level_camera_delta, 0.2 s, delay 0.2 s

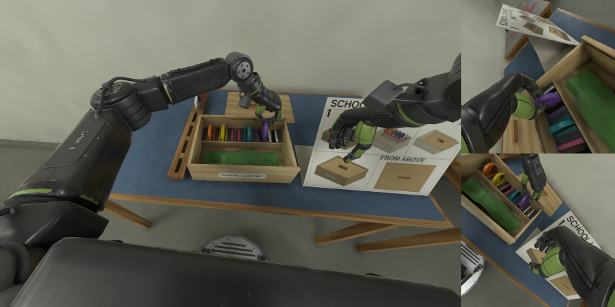R 264 293 221, 3 98 -22, -10 22 97, 34, tips 15 23 124, 21 71 125, 4 71 125, -13 72 122, -28 74 109. L 127 388 427, 2 99 12, -100 1 4, 7, tips 16 -38 123, 24 -60 124, 7 -60 124, -10 -43 56, -22 -42 51. Base. Camera 519, 0 81 59, 100 0 0

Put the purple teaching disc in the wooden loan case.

R500500500500500500501t500500500i500500500m500500500r500500500l500500500 L498511506501500502493t501485494i499507498m498507497r500500500l500500500 B500500500
